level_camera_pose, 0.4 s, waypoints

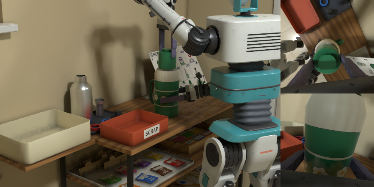R 114 631 2169, -98 18 6, 6 0 100, 123. L 134 411 2168, 0 100 0, -52 0 86, 87. Base. Camera 725, 0 27 96, 100 0 0
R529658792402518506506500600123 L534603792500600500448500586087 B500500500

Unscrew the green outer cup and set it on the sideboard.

R529658792402518506506500600113 L534602792500600499438501579077
